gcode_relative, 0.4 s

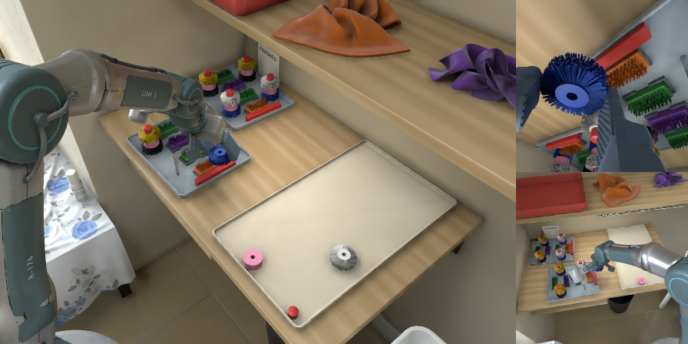R 544 289 110, 36 23 -91, -55 84 -1, 53. Base. Camera 155 -412 816, 43 57 -70, 79 -61 -1

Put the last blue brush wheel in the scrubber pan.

G91 G1 X-39.6 Y62.4 Z3.0 A-0.1 B0.0 C-21.4 S44.4
